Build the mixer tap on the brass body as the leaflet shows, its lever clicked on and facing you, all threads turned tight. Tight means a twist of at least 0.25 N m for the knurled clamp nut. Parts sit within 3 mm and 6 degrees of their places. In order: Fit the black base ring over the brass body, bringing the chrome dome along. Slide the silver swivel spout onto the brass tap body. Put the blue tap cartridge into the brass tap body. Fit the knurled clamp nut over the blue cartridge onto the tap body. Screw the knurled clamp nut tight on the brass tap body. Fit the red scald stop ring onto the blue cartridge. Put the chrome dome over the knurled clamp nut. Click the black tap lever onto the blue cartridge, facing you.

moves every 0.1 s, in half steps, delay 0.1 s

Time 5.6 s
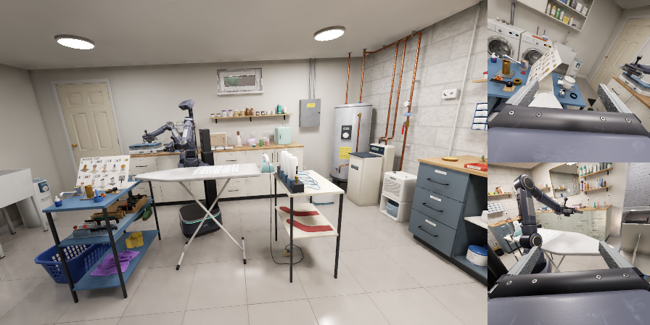C513 R245545770563507423422507437110e268512856 L314552660402507519516471594110e370501711

R501498501 L501498501
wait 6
Le508502500
hold
R500502497500502500463 L499504499500498500463
R498510483501510501500 L480514494502494496500
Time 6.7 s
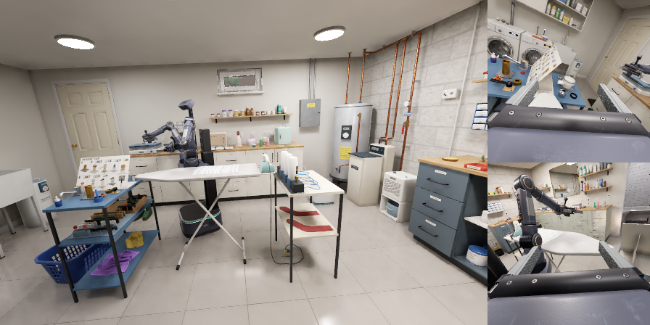C513 R245546770563507423422507437110e268512856 L314552660402507519516471594110e371502711

R491522464504518504500 L458528485503488494500
R485532446507526504500 L437542477505480490500
R481540433508532503500 L423554471506472486500
R479544429510534502500 L422558472508470482500
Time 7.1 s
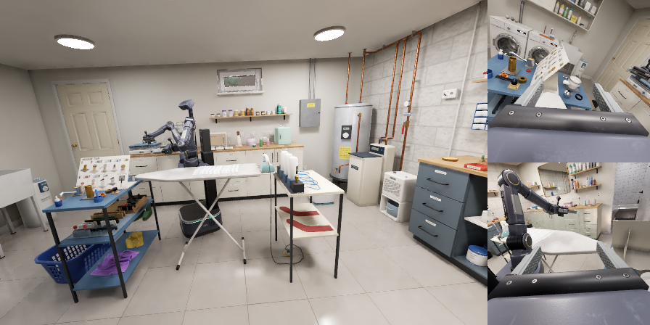C513 R242551760551511415414507449087e268512855 L304559656401512509504468595077e371502710

R479546429513536502500 L423560477508470479500e507506490
R479548426513536502500 L428560482506470478500
R478550424514538500500 L438560487506468475500
R478550427516536499500 L445556497505470473500
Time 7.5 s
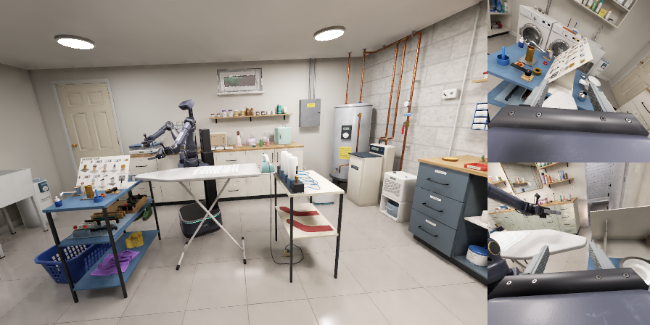C513 R238559747532518407405509470073e267512852 L289571651403524492483465592073e373503708

R479550432517534500500 L458550502505474473500
R481554430518534499500 L466546508505474470500
R479554432520534498500 L473540512504476469500
R481556433521534496500 L481534518502476468500
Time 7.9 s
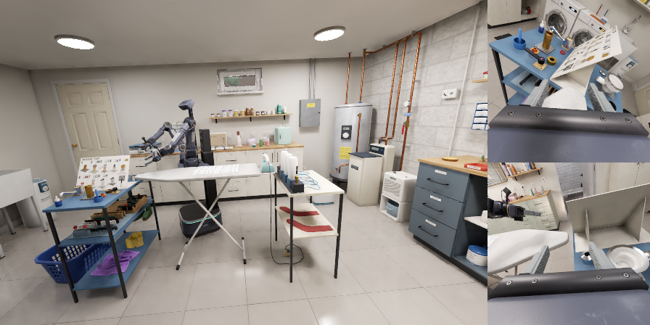C513 R234570732508529405401512495073e262513846 L279582651413543475459467585073e372504706

R482556434521534496500 L490528521501478469500
R486556436523532495500e452536449 L496522525502480468500e504502493
R486556439524530496500e439554450 L501514530501482466500e507504490
R488556440526528495500e448554439 L508504534501482466500
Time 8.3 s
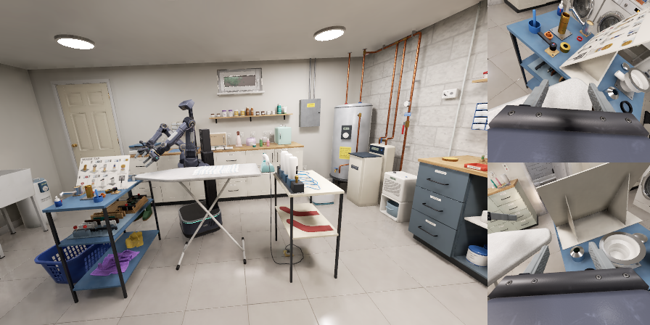C513 R229583717488543411403514520073e253518836 L276588655430562463440478577073e371503707

R485556443526528495500e467540421 L509494547502484465500
R489556445527526497500 L514484553505486468500
R490556446528524498500 L516478551505488470500
R491556450530524497500 L514476547503492477500
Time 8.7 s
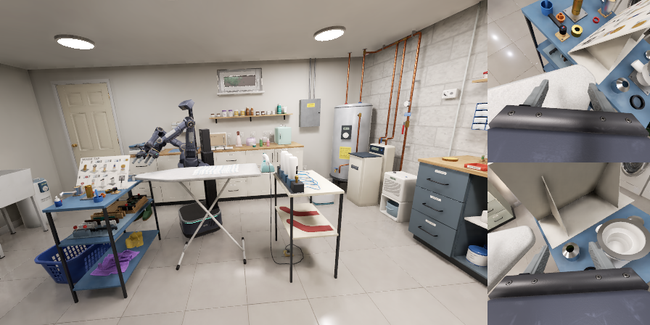C513 R226597704472562427410510543073e245528815 L278587665454578457427494568073e370502710

R493556452531522495500 L510478537505496485500
R495552460530520497500 L508488520
R497552470526516498500
R498546483
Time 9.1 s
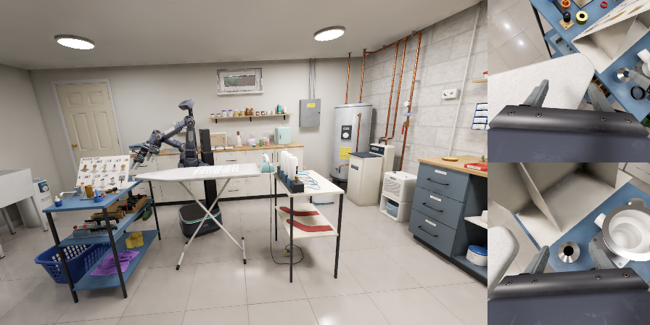C513 R225607695465576445417503556073e246534800 L279584671463583458424500565073e369500714

R499536493503502500500 L501498501
R500520500
hold
hold
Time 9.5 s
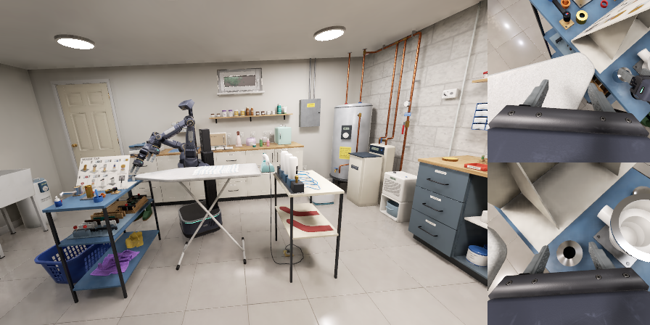C513 R224615692464579450419500559073e246539793 L279584671463583458424500566073e369500714

hold
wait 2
R501496501 L503496503
R501496504
R501496504 L503496503
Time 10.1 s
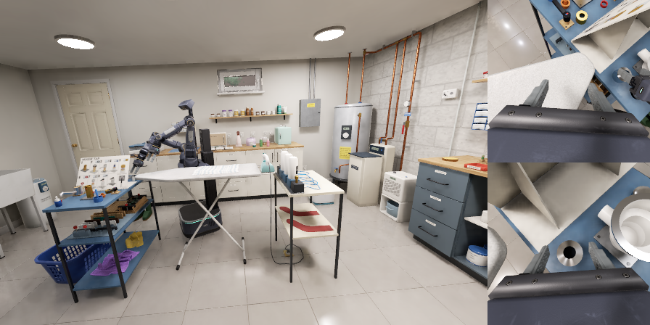C513 R224615692464579450419500559073e246539794 L280584671463583458425500566073e369500714

hold
hold
R500512500
R501528499
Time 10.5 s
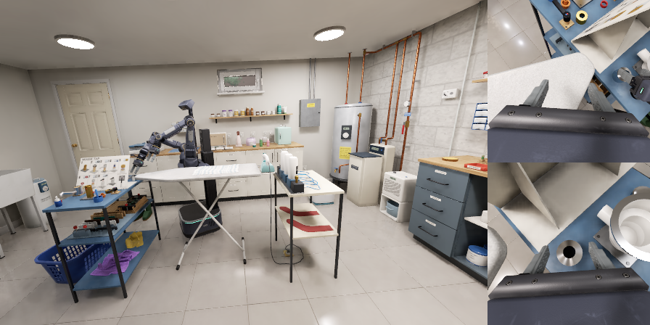C513 R224615692464579450419500559073e246538794 L280584671463583458425500566073e369500715

R501538499
R501538501
R500534503
R500526503
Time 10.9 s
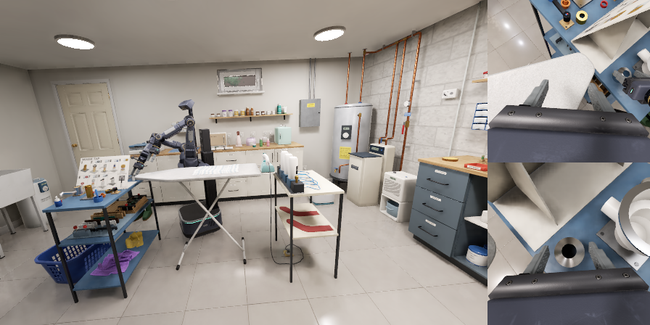C513 R224624692464579450419500559073e246542791 L280584671463583458425500566073e369500715

R500514503
hold
hold
R501498501500500500479
hold
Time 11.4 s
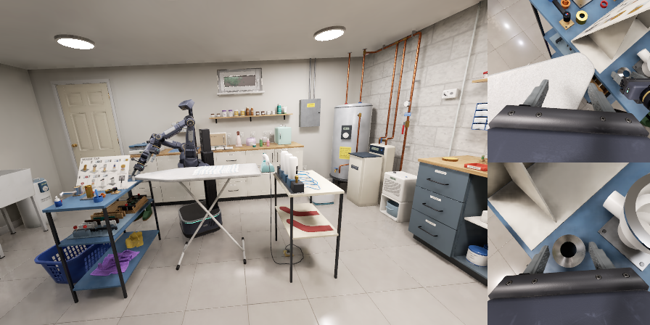C513 R224626692464579450419500559073e246543790 L280584671463583458425500566073e369500715

hold
hold
hold
hold
R501496504 L501498504
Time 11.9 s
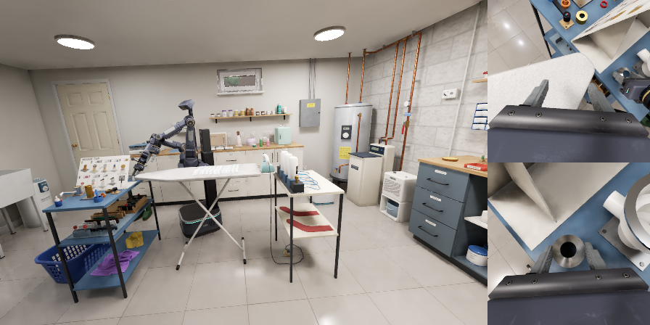C513 R224626692464579450419500559058e246543790 L280584671463583458425500566073e369500715

R501476510500502500500 L488506514500504500500
R498456521500506500500 L472516523499508501500
R493448554501512499500 L452530537499514501500
R488454586503518497500 L436540549497518503500
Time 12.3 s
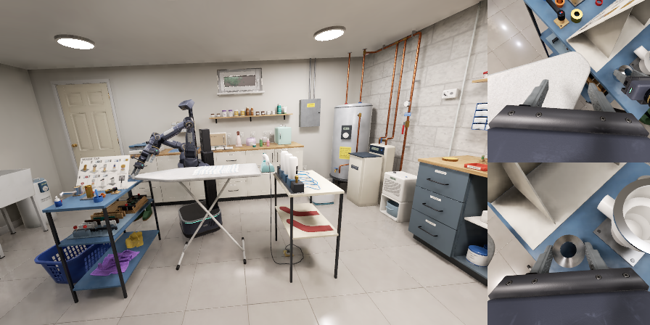C513 R224619697462579452422500563058e246537795 L274587675460583460428499570073e369506699

R486456604503520497500 L426546559497522503500
R486456610503522497500 L422548563497524503500
R486456610502522496500 L420548564497524503500
R487456609502524496500 L420550561498524504500e405562444
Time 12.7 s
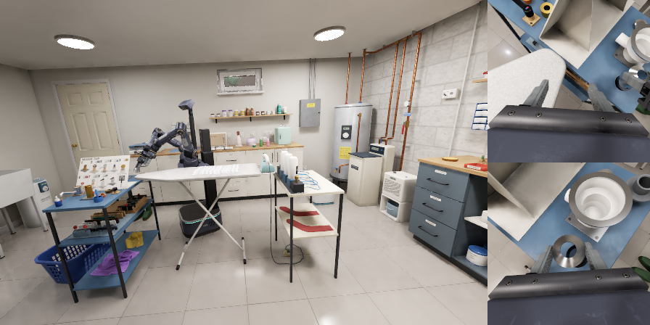C513 R221611716457580458431501572058e248528807 L260596686454581465439500579073e357516684

R487456611503524497500 L420550561498524504500e405564455
R488456610503524497500 L420550561498524504500e405562469
R487456609503522497500 L422548563498524504500e407558483
R487456609503522497500 L423548562498524504500e410558492
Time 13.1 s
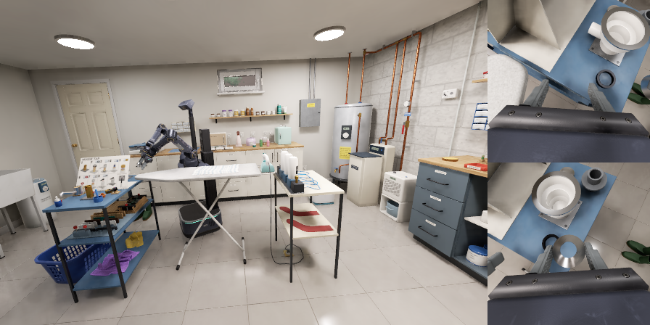C513 R218602738453582467444501583058e254517824 L243607699446580472454499589073e336528675

R487456611503524497500 L422550563498526504500e411560499
R489456607502522496500 L426546559497524503500e418558506
R489456607502522496500 L433542552497520503500
R489456607503522497500 L445534544498516504500
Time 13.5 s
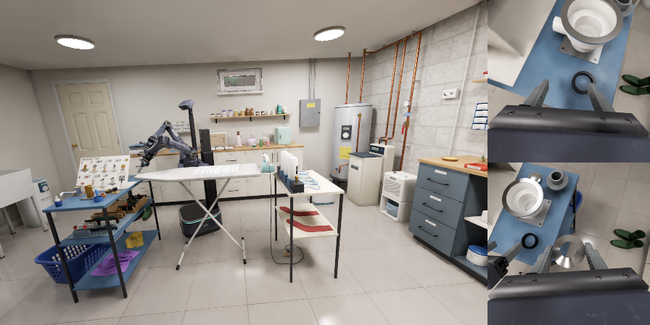C513 R215592763450583477460502592058e269508843 L225619713441578482471501596073e314543676

R488454610503524497500 L461524531500514503500
R489456607503524497500 L477512519500508503500
R489456604503522497500 L491504508
R490458603503522497500
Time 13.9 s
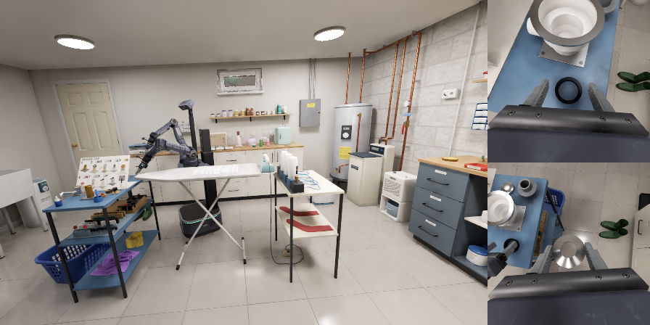C513 R213584783449585485474501596058e281504851 L219623718438577485477500597073e309547678

R492464587501518499500
R494470569501514499500
R496480545501510499500
R499488525501506499500
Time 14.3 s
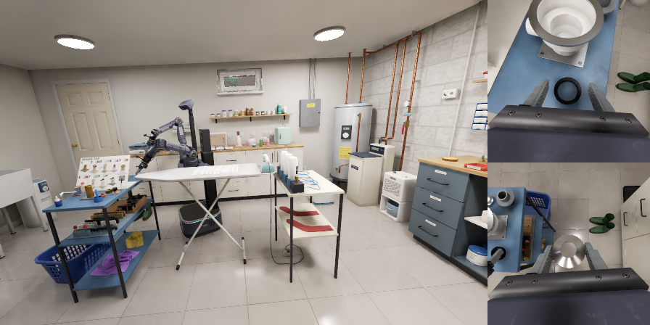C513 R211577800449585492486500599058e295501855 L219623718438577485477500597073e309547678

R500494511
hold
hold
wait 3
R503500500 L501498499
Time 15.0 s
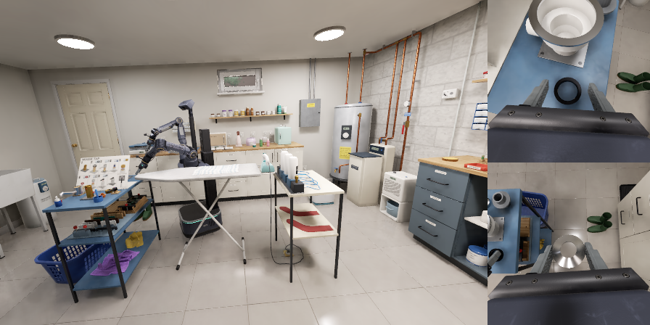C513 R211576802449586494487500599058e297501855 L219623718438577485477500597073e309547678

hold
R503500500
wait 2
R503498500 L503516500500502500500
L504532502
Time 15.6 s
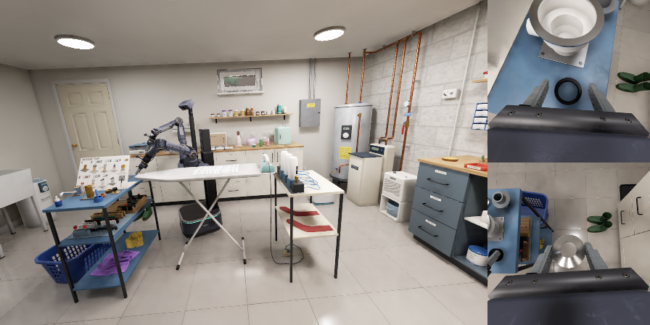C513 R211576802449586494487500599058e297501855 L219623718438577485477500597073e309547678

L504536502500502500500
L501528501
L501516501
hold
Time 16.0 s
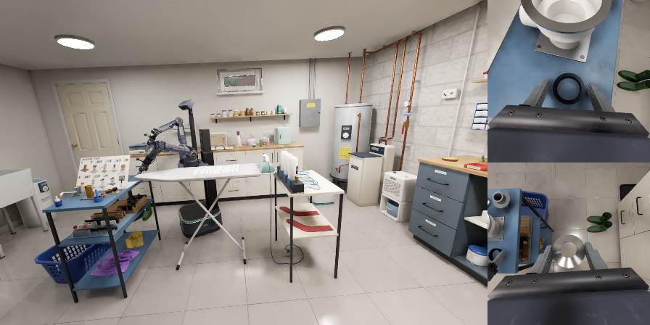C513 R211576802449586494487500599058e297501855 L219630718438577486478500598073e307551677

hold
L501498499500500500480
hold
hold
L501498501
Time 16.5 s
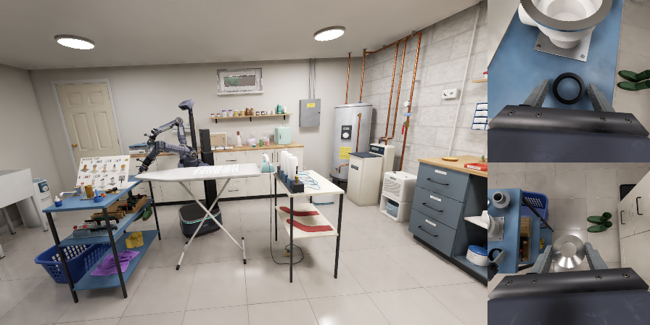C513 R211576802449586494487500599058e297501855 L219630718438577486478500598073e307552677

hold
hold
L503496500
L503476500
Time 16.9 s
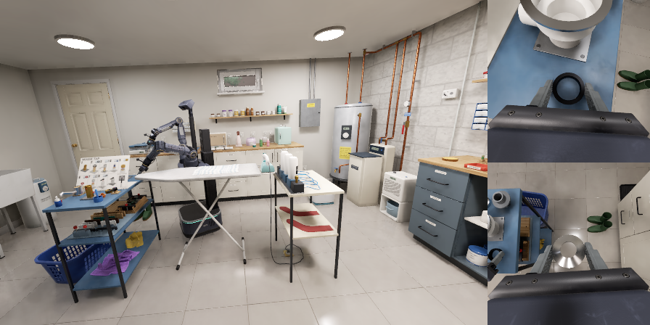C513 R211576802449586494487500599058e297501855 L219630718438577486478500598059e307552677

L507452499
L521430494501496499500e534454498
L541418486502492496500e548446496
L557414479502488496500
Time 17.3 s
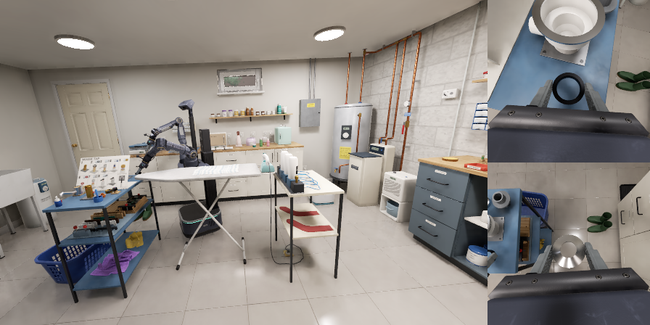C513 R211576802449586494487500599058e297501855 L222620717439578485476500597059e310546677

L566418476502488496500
L570418475502486493500
L573418475503486492500
L573418475502486493500e585444514
